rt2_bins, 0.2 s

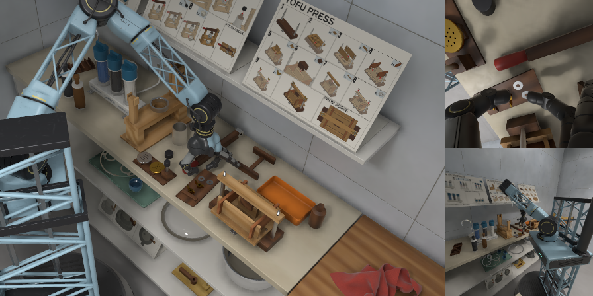R 107 -581 47, -6 0 -100, 14 -99 -1, 28, tips 0 -27 158, 30 124 157, 0 24 160, -30 125 157. Camera -1097 -153 1422, 66 -27 -70, -30 -95 9

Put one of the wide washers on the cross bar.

0 128 128 127 127 128 129 208 128 128 128 128 128 128 128 128 128 128 128 128
